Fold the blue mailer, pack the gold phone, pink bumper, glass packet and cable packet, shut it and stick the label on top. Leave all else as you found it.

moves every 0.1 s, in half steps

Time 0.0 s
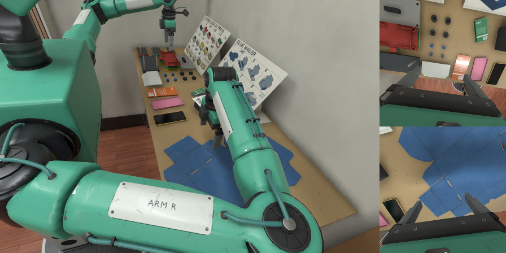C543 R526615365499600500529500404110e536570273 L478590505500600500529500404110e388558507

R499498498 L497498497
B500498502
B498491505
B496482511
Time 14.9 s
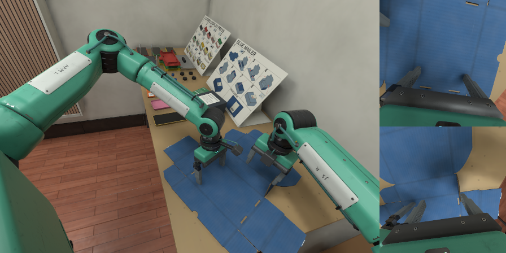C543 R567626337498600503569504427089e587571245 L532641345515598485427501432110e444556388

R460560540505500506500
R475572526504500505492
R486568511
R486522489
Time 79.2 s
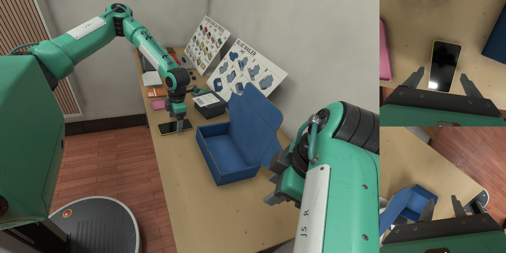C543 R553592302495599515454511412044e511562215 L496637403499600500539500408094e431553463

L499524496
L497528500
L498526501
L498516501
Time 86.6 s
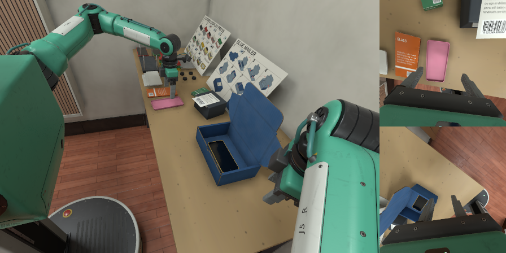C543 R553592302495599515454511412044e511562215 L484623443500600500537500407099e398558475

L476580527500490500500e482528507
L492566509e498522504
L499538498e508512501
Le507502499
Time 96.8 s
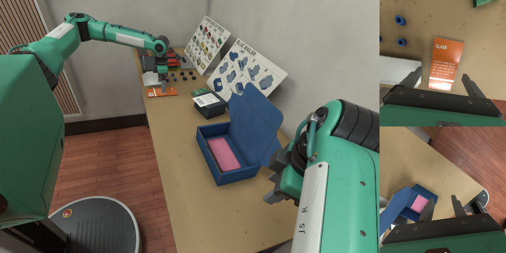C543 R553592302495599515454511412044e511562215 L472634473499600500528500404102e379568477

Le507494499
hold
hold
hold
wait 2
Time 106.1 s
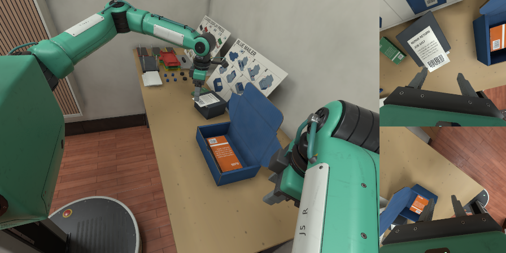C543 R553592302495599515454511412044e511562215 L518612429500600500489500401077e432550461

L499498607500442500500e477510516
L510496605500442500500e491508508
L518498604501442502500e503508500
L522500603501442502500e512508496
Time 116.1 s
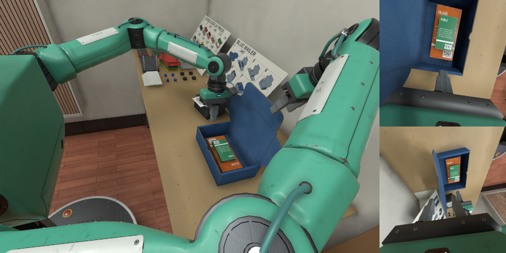C543 R568574352486591539405498469044e519551262 L534620392506598480405500469000e451561450

R494548518 L502530499
R488542517 L497524497
R490534516500500500460 L496520498e503506497
R493518508500500500460 L499514498
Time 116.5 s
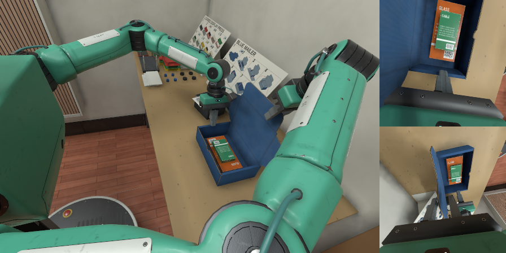C543 R567582355485591539405498469018e520556262 L535624392507598480405500469000e451563450

R497508503500500500471
hold
hold
hold
R502500499502500496500
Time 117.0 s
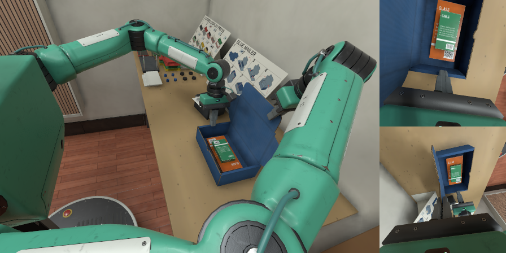C543 R567582356486591539405498469002e520557263 L535624392507598480405500469000e451563450

R506502501506500482500
R510502502511502466500
R513506503515502455500
R515508503515500449500
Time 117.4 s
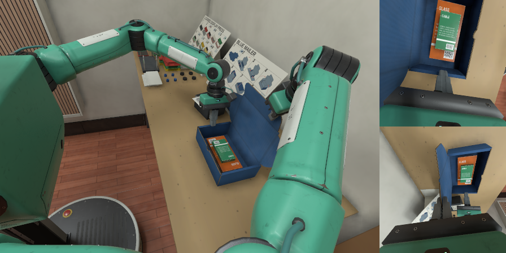C543 R569583356508588547407524471002e520557254 L535624392507598480405500469000e451563450

R517510502516500446500
R518514503516500446500e495510440
R518516503517502448500
R518518503515502449500
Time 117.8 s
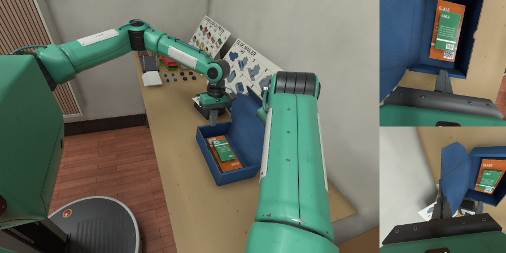C543 R572585357539573557423560476002e519559241 L535624392507598480405500469000e451563450

R518520503515500449500
R520522502514500450500
R517524502513500453500
R514522501511500460500
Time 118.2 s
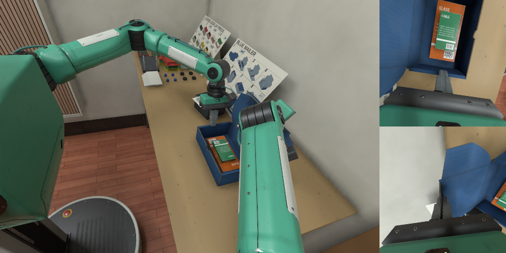C543 R575589358561548563450585484002e519566234 L535624392507598480405500469000e451563450

R499508496502500490500
R482492491492500522500
R469482487489500540500
R462480485488500543500 L497508500
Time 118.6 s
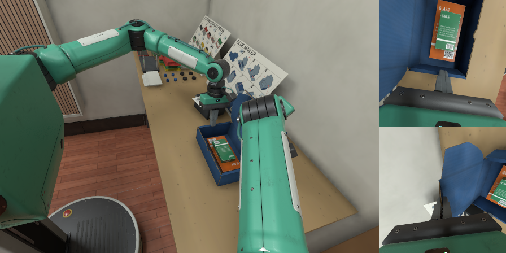C543 R571586357553559561438576480002e518563234 L535624392507598480405501469000e452563450

R456484484489500537500 L496486501
R459488484491500530528 L497460505498500501540
R470492488494500518500 L498426520487500497540
R484492493 L495408538478500495538
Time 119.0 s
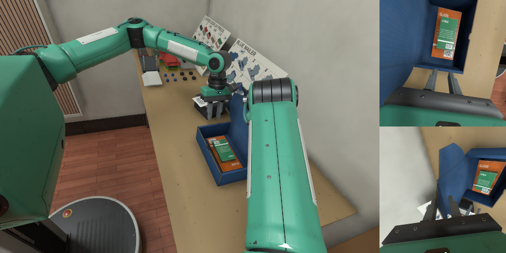C543 R564584354541571557426563476030e518558234 L535614395507596475405499469038e450561452

R483478485 L494402556469498494500e457498535
R477464472501500502514e491480476 L496406562464498493500e457504532
R479456455499502508500 L503410564460500492500e461510529
R489460442495502519500 L512420560461500490500e478514518
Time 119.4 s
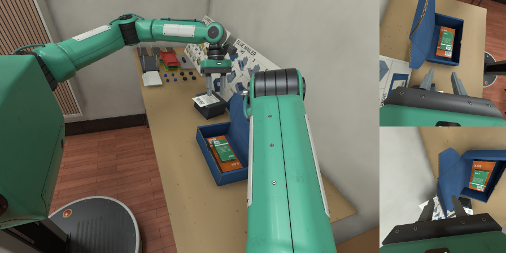C543 R561577348539573556423559476044e515555229 L534595408513586451405496469044e440561459

R510478436492504535500 L544444552472500494500e523510487
R528496433489504550500 L576470539486500499500e560506456
R538512436490504557500 L579494521497500500500e574502445
R539518440490504557500 L563502511e556502452
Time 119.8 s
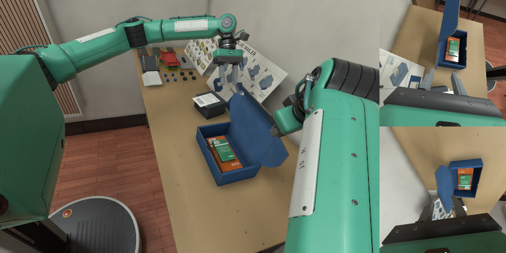C543 R567577335512586550407527476044e515554228 L548590415514581442405495470044e447562454

R536534453489498550500 L529502504e533500471
R536548468490494542500 L507500499
R535560482491492530500
R528552493495494522500
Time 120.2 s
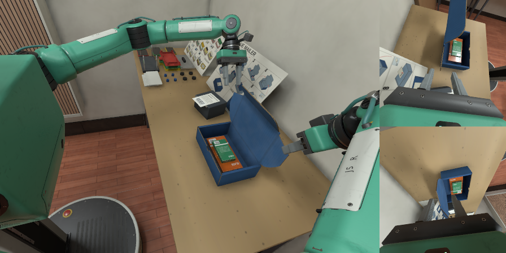C543 R575587329485589544404499471044e518559238 L551590416514581443405495470044e451562451

R514530499498496510500
hold
R497498497
hold
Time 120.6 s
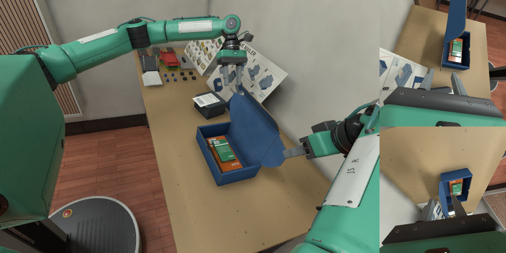C543 R576590329483588544405496470044e519561241 L551590416514581443405496470044e451562451

R499500498500500500500
hold
L498500501
hold
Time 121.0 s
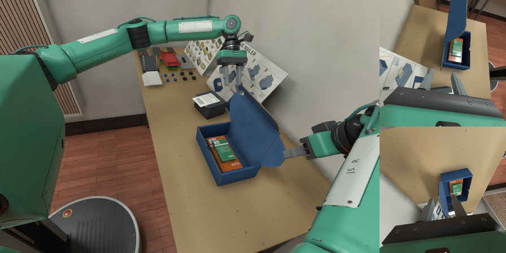C543 R576590329482588544405496470044e519561242 L551590416514581443405495470044e451562451

hold
hold
R503510507499500506500 L507510489497498505500
R505526516496500511500 L514522479495498509500
R502542524 L514536470
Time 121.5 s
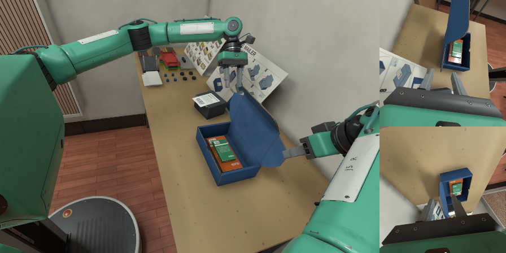C543 R577592330479588543405492470044e520562246 L552592414512580442405492469044e453563448

R492546525 L508542468500500503500
R485542520500500500500 L500538469
R486534514500500500460 L499530473500500500460
R492520509500500500460 L499518486500500500460
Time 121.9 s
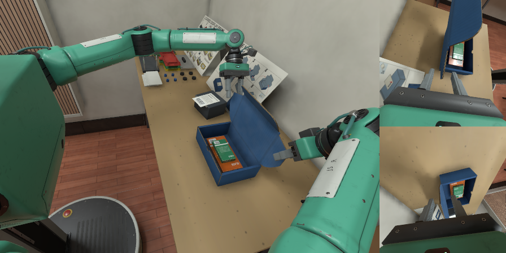C543 R575601335478588542405490470044e521566247 L554601408511580441405490469044e455568447

R495508504500500500460 L499506493500500500460
R497500500502500499477 L499500498500500500477
hold
L497498500
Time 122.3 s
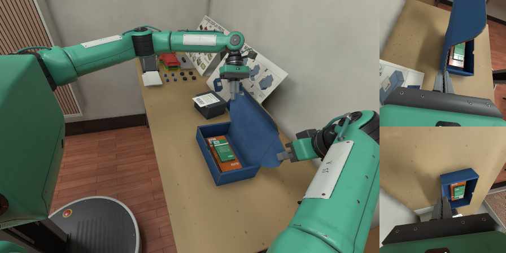C543 R575603335478588542405491470002e521567247 L554602407511580441405490469002e455568447

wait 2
R496498498500502500500 L494498499500498500500
R490496498500516497500 L489498496503482497500e478494520
R481496495501532494500 L481496492505466496500e455486539
R475496495501544492500 L474496487503458495500e444482545
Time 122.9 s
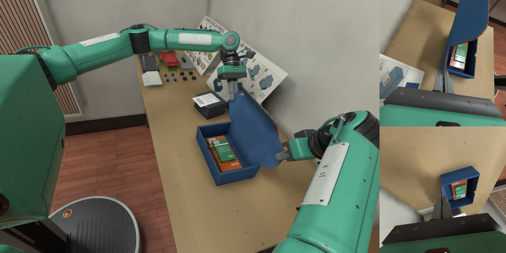C543 R574603335484589544402492481002e520566242 L553602407520581445410493458002e450566452

R473496496501546492500 L474496487503454495500e448484540
R476496499501548492500 L476498486503452495500e454482532
R476498499502548493500 L477498485503452495500e461478524
R476498502502548493500 L478498482502454496500e469470515
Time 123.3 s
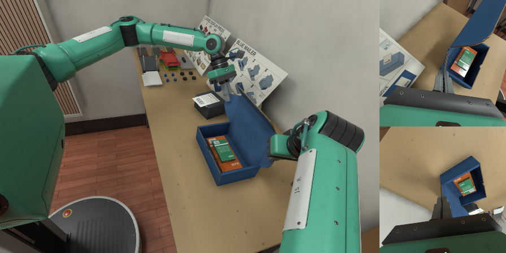C543 R568603334505589546401498515002e517564230 L548602405541581458429499430002e438562460

R476498502502548493500 L479500481502454496500e478466508
R477498503502546493500 L484500480502454496500e490470500
R478498505503546495500 L484500480500452497500e496468495
R478500508503548495500 L485502479500452497500e502466490
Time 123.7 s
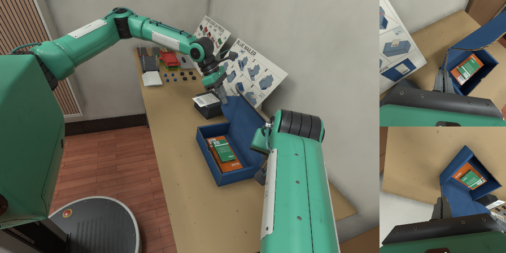C543 R564603335524587542412502547002e515559226 L545602401557579475457502410002e434555462

R478500508505548493500 L485504479499454496500
R478500510507546492500 L487504477499454493500
R479502512508546491500 L487506477499454493500
R479502512508546491500 L487508477498454491500
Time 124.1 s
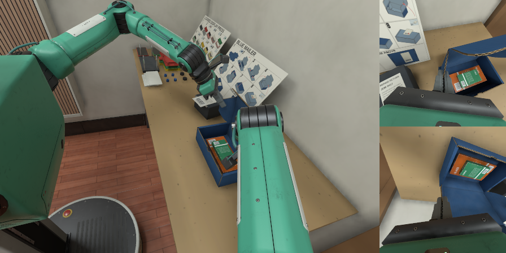C543 R560604337542584534433503574002e515555228 L543602397567575497491504401002e436549459

R479504512508546488500 L488510476497456490500
R479506512510544487500 L490510478497456487500e541500472
R478508510514542486500 L490514478497456484500e546502468
R476512509516540482500 L485518479498460478500
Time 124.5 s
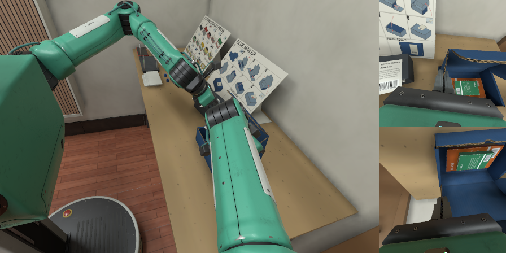C543 R555605339559577524460502592002e516554233 L541604393573566518523501403002e444548453

R475516507517534476500 L482524481499466473500
R476524502516522469500e509520524 L479530486504480466500
R473530496514508463500e507528512 L476534489510494461500
R477532490508498465500e506532501 L477536493514504463500
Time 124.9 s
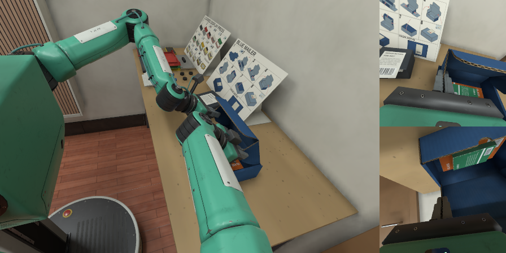C543 R551610340579558522476496597002e518558238 L537608389584544532538497407002e450555450

R478532489503492472528e505534496 L478534495515508467500
R487520493500494484500e502518499 L486524499509506482500
Re501508502 L493514498502502496500
hold
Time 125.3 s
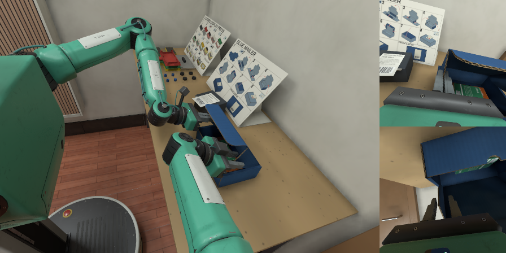C543 R548614338585545526472497596030e519562237 L534612389591526532534498406002e452561450

R500498500498500501500
hold
hold
hold
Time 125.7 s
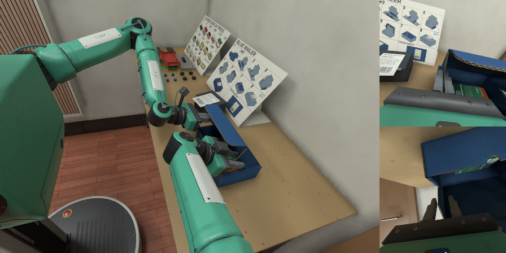C543 R548614338585546526472498596030e519562237 L534612389591526532534498406002e452561450

R478488492497498500500
R459476484497496500500
R451464475496492501500e489474473
R461458467491486502500e481462451
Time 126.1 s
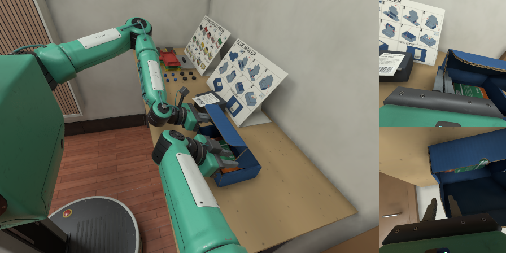C543 R540609335584547528468500595030e518559234 L534612389591526532534498406002e452561450

R497450456484470505500e462456405
R537444444475456510470e442456375
R562448447472446513500e433454376
R567458461470442514500e443460415
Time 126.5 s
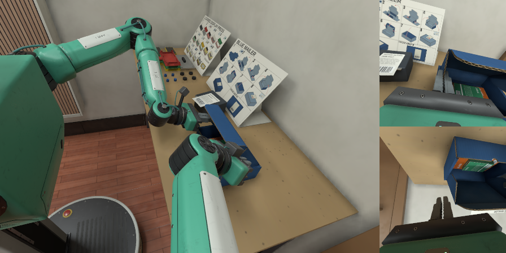C543 R548599325568559544439513578000e507550212 L534612389591526532534498406002e452561450

R566478493470442514500e472464471
R567498515470442511500e498470517
R566514534472444510500e522484549
R566522540472446510500
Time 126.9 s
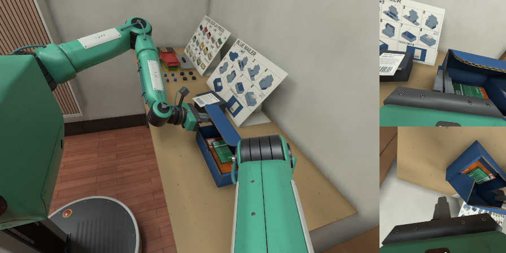C543 R563600328543574552413519545000e505543212 L534612388591527532534498406002e452561450

R565528545470444511500
R566530549468440511500
R554534560470442511500
R535538572475448510500
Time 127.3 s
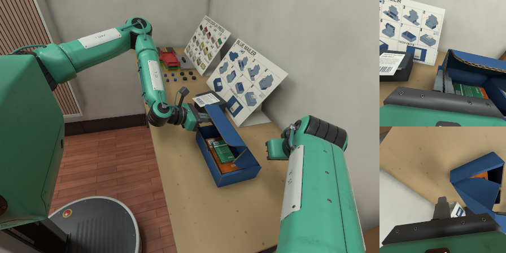C543 R576607339515587547401516502000e515550232 L534612388591526532534498406002e452561450

R511542584478458508500
R488544593484468505500
R473546597487476503500
R469548595488478502500
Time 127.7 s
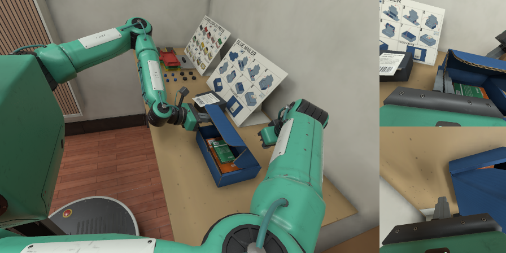C543 R573616359501592538403510478000e520557258 L534612388591526532534498406002e452561450

R471546578491484502500
R472546554496490501500
R475544533497496500500
R478544520
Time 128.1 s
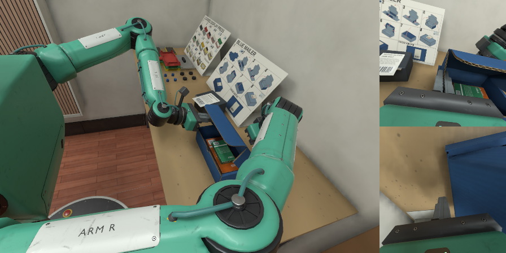C543 R568626370497594535405508471000e520563271 L534612389591526532533498406002e452561450

R483532514e497512513 L498504501498500504528
R491516505
hold
hold
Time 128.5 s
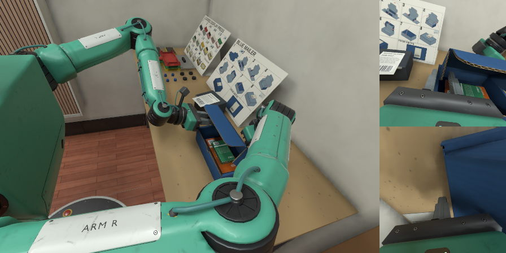C543 R567629371497594535405508471000e520564273 L534613389591528531533498406030e451561450

R496502498 L500498500
R496508498
R497516500 L489496496502500499500
R499520498 L470494491503500497500e500498500
